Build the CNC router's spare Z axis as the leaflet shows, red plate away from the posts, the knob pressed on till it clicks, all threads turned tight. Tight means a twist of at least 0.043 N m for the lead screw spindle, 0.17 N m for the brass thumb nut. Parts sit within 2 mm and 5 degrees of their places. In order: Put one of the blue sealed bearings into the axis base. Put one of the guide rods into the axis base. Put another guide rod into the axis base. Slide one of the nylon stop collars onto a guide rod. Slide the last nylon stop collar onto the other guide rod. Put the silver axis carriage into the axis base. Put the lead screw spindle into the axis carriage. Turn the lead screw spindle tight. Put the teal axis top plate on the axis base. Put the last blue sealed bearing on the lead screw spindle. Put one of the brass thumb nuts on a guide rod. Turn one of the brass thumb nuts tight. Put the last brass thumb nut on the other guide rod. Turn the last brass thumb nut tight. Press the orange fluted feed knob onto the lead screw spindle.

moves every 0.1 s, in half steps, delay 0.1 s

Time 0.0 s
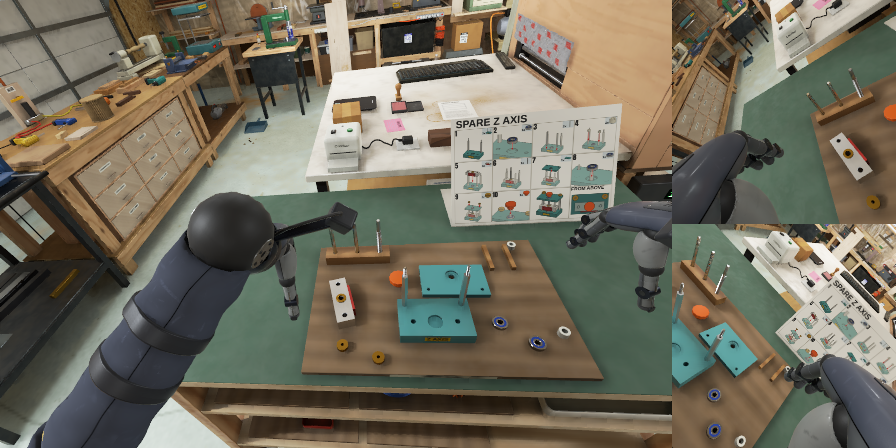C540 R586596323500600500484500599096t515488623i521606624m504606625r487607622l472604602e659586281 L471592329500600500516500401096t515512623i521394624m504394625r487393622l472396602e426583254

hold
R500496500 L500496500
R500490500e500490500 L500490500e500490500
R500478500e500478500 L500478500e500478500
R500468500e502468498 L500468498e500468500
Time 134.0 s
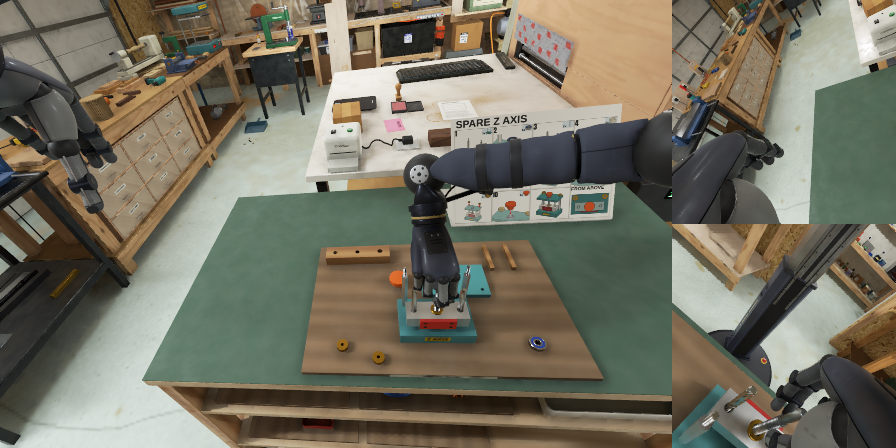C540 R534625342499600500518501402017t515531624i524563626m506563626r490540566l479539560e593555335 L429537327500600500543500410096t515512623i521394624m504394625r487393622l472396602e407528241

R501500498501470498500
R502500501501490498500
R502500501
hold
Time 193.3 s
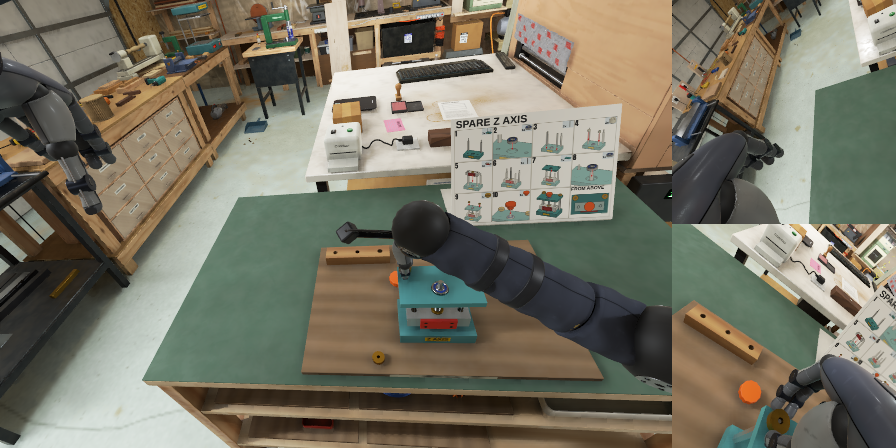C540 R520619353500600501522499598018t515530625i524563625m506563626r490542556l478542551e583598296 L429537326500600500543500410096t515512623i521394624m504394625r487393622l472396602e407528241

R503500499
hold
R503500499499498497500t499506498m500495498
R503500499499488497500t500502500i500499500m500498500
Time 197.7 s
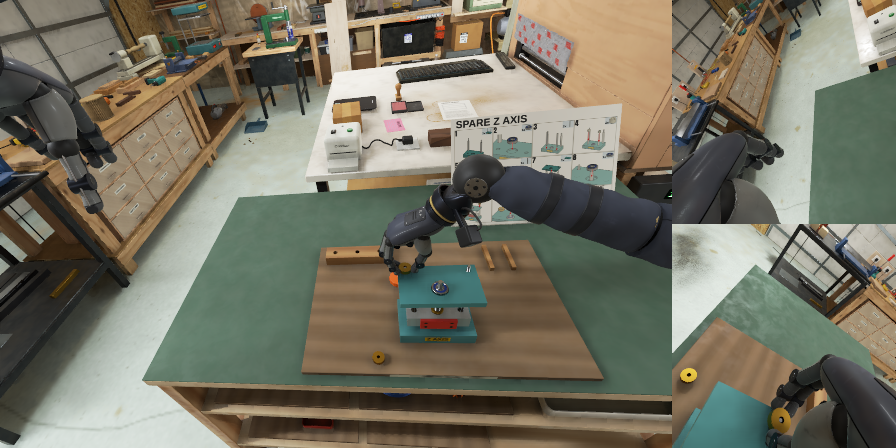C540 R520619353500600500409500542017t515531624i524563625m506564625r490541558l479541553e612585309 L429537326500600500543500410096t515512623i521394624m504394625r487393622l472396602e407528241

R499500502502612501500
R499500502503614499500
R499500502501612498500r499501499l500500499
R499500502501610498500
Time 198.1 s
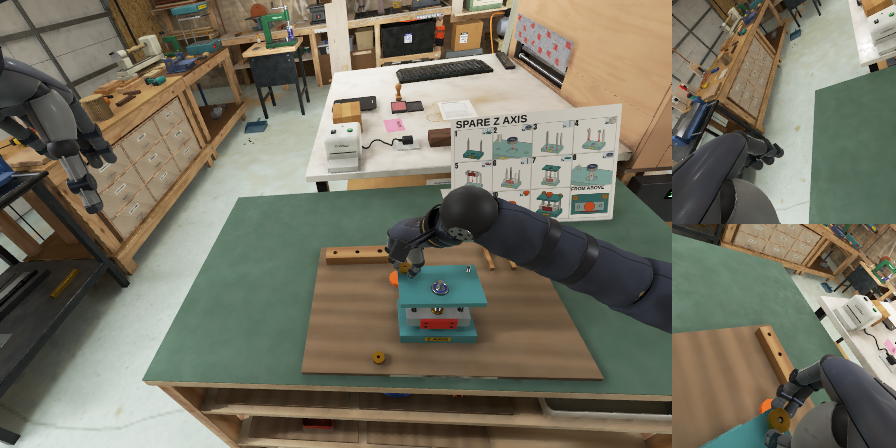C540 R520619353499600500470500595018t516531624i524563625m506563625r490542557l478542551e598597297 L429537326500600500543500410096t515512623i521394624m504394625r487393622l472396602e407527241

R499500502501598498500e406516485
R500500500501580498500
R502500501501554498500
R502500501499524497500t500509498i499496499m500496499r500501500
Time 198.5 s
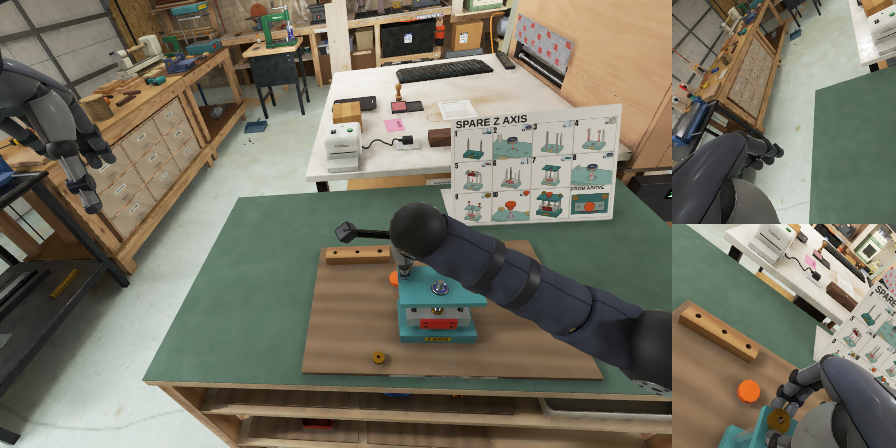C540 R520619353499600501528499596018t515530624i524563625m506563625r490542556l478542551e581599294 L429537326500600500543500410096t515512623i521394624m504394625r487393622l472396602e407527241

Rt500507498i500497499m500497499
R502500501500500500500t500509498
Rt500510497i499496499m500496498
Rt500512497
R502500501501492498500t500506499i499498500m500498500
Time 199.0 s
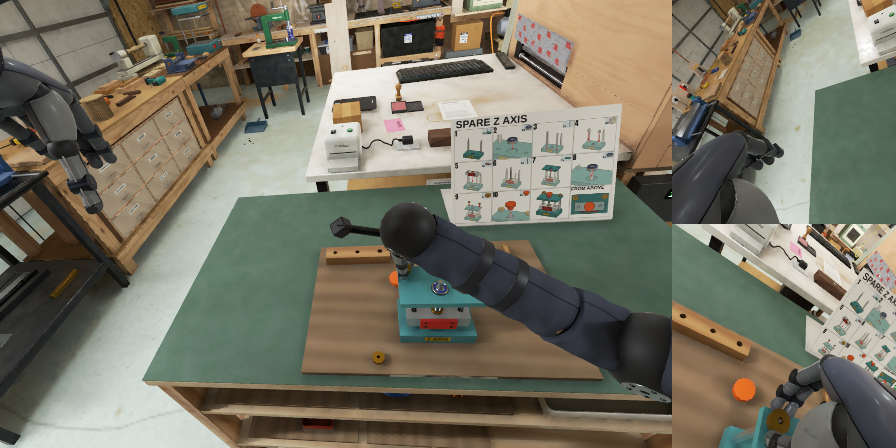C540 R520619353500600501531499595018t515530624i524563625m506563625r490543556l478542551e580599294 L429537326500600500543500410096t515512623i521394624m504394625r487393622l472396602e407527241

R502498501501478498500t500499500i501500500m500500501
R502498501498458499500t500498500i501501500m500502500e546494514
R502498501498434499500t500497500i500503500m500503500
R502496501498412499500t500497500i500504500m500504500
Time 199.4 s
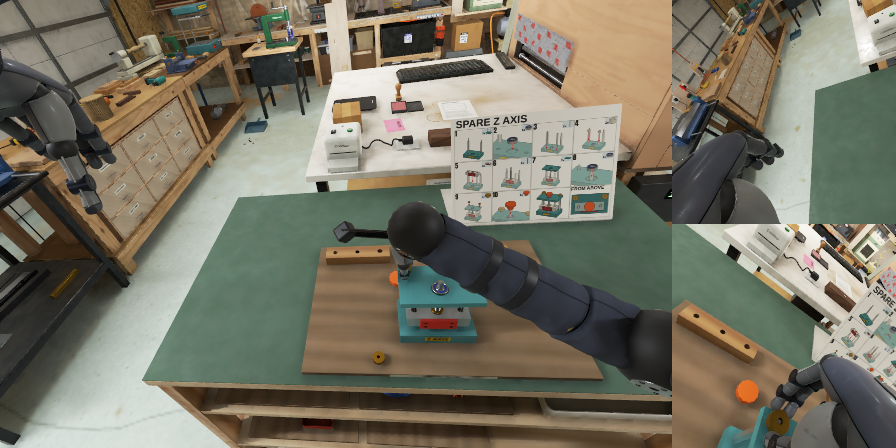C540 R520619354500600501510499600021t516528624i525564625m506564625r490543556l478542551e589598296 L429537326500600500543500410096t515512623i521394624m504394625r487393622l472396602e407527241

R501496498498394499500t499496500i500505500m500505500r500499502l500499501
R501498498500386500500i500504500m500504500r500500504l501497503e603452544
R501498498499382502500r500499504l501498505
R501498498497384501500
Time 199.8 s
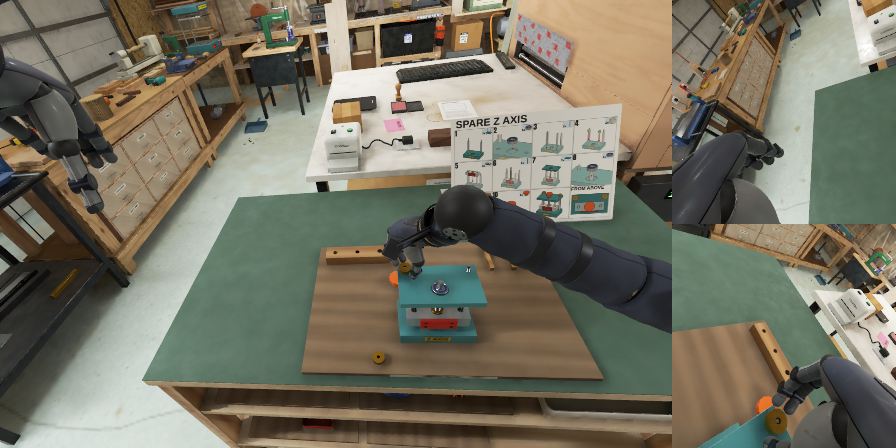C540 R520618354502600501437500578031t515524625i524569625m506570625r490542559l478539553e609589305 L430537326500600500543500410096t515512623i521394624m504394625r487393622l472396602e407527241

R500498500497388501500r500497504l500500502
R499500502497392501500r500498504l500501503e506454549
R499498502499394504500r500499504
R498498499497392503500r500500502l500500503
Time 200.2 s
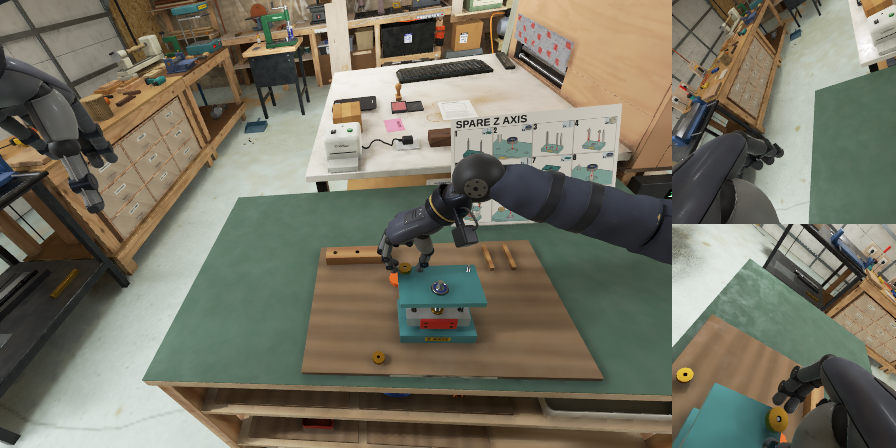C540 R521618354502600501400502508032t515523625i524570625m506570625r490540564l478540557e611578316 L430537326500600500543500410096t515512623i521394624m504394625r487393622l472396602e407528241

R498498499497386501500r500500502
R498500499497382501500
R498502499497382501500l501500501
R496502499500388500500
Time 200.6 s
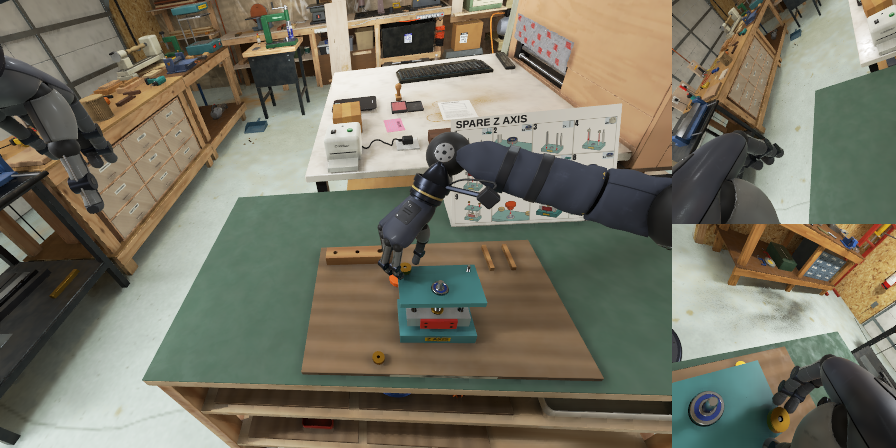C540 R521619354501600501427501431032t515523625i524570625m506570625r490540566l478539559e594571326 L430537327500600500543500410096t515512623i521394624m504394625r487393622l472396602e407528241

R496500499500406500500
R498500499498430499500
R501500498498462499500
R503498499500486500500
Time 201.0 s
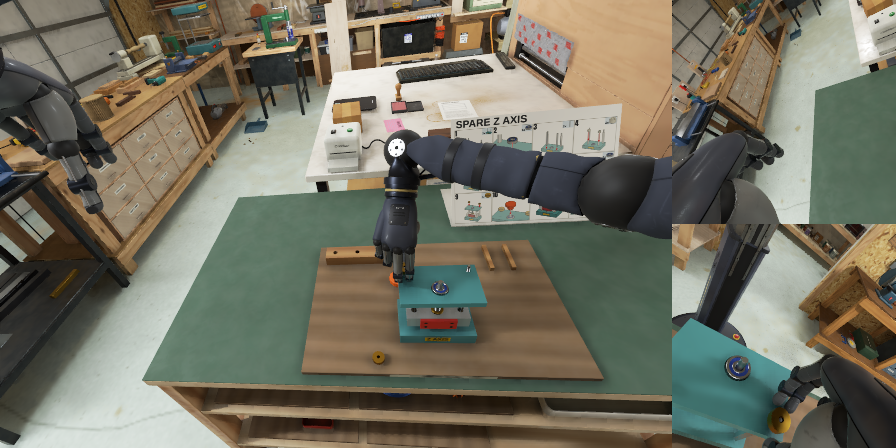C540 R520619354500600501480501402032t515523625i524570625m506570625r490540566l479539560e580566330 L429537326500600500543500410096t515512623i521394624m504394625r487393622l472396602e407528241

R502500501
R500500500
Rt500506500i500495500m500495500
R498500499498500499500
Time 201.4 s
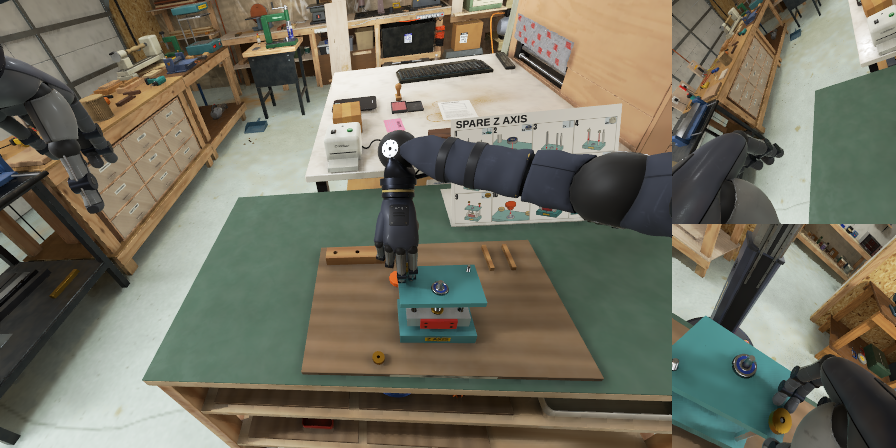C540 R520619354500600501483501401031t515523625i524570625m506570625r490540566l479539560e580566330 L430537327500600500543500410096t515512623i521394624m504394625r487393622l472396602e407528241

Ri500495500m500495500
R500498500t500505500i500495500m500495500
Rt500504500i500495500m500495500
Rt500501500i499499500m500499500
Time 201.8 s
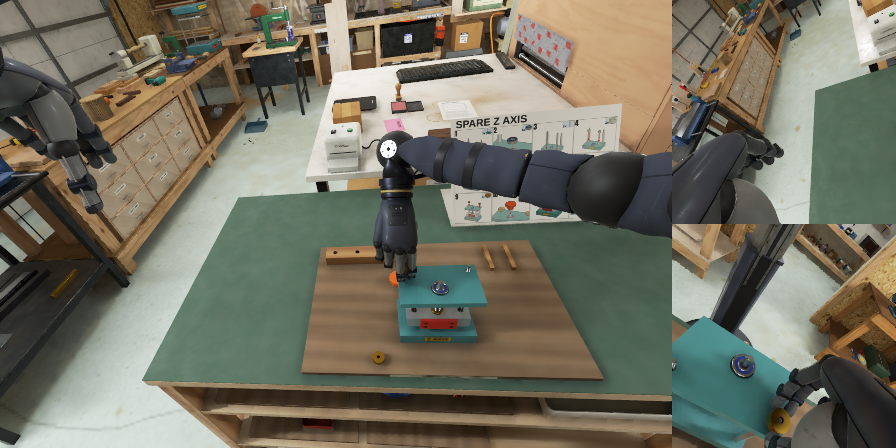C540 R520619354500600500483500401020t515529625i524564626m506564626r490540566l479539560e580566330 L429537326500600500543500410096t515512623i521394624m504394625r487393622l472396602e407528241

R500500500500506500500t501505498i499498499m500498498r500500499l500500499
R500500500500524500500t501509497i499496498m500496497r500500497l500500497
R502500501500548500500t501512496i499495498m500494497
R503500499500572500500t501511497r500500497l501500497
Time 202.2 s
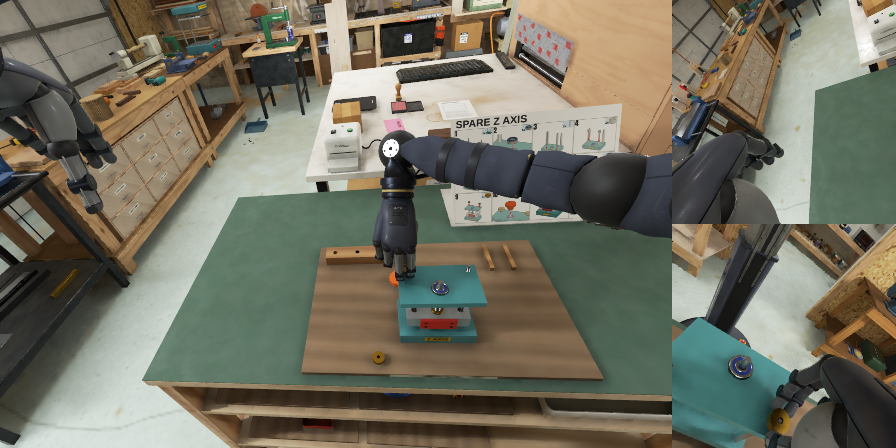C540 R520619354501600500471500404018t515530624i524563625m507563625r490540564l479539558e584568329 L429537326500600500543500410096t515512623i521394624m504394625r487393622l472396602e407528241

R503500499500590500500i499494498r500500497l501501498
R501500498502602501500l501501498
R501500498502610501500r500500497l500500498
R501498498502612501500i499495499l500500498
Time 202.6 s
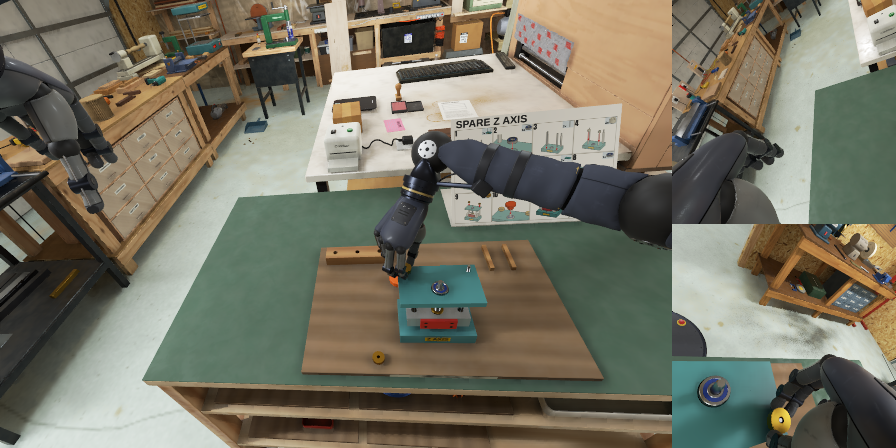C540 R520619354501600500417501445017t514531624i524563625m507563625r490540561l479540555e602576322 L430537326500600500543500410096t515512623i521394624m504394625r487393622l472396602e407528241

R501500498500610500500r500501497l500500498
R501500498501608503500e542538445
R501500498502608501500t503510497r500501498l500501498e515550438
R498500499502610501500
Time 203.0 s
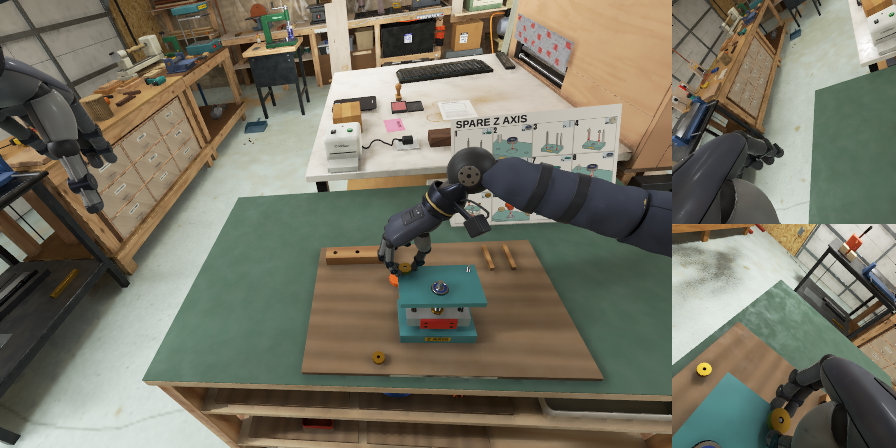C540 R520619353501600499403501523017t514531624i524563625m507564625r490541558l479540553e612583310 L429537327500600500543500410096t515512623i521394624m504394625r487393622l472396602e407527241

R498500499503610499500m499494498r500501498
R498500499503612499500
R498500499501612498500
R498500499501612498500r499502499l500501499
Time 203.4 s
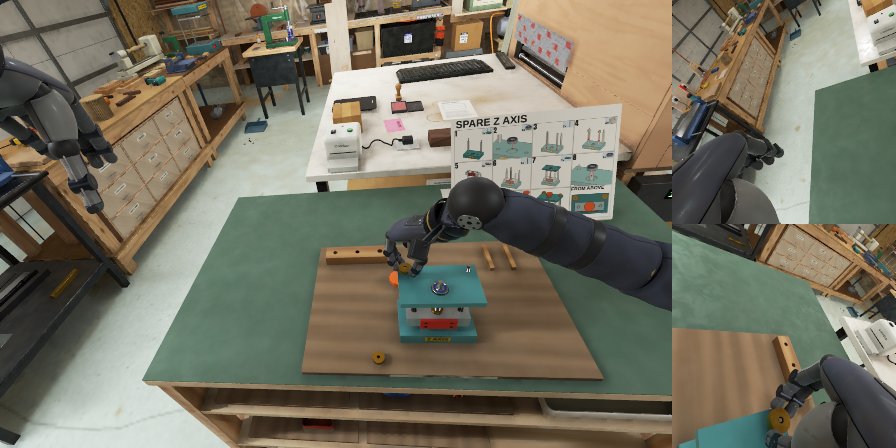C540 R520619353500600499450500587017t515531624i524563625m506563625r490542556l478541551e601595299 L430537326500600500543500410096t515512623i521394624m504394625r487393622l472396602e407527241

R498500499501606498500
R498498499501590496500e411512488
R498498499501568496500
R500498500501538496500
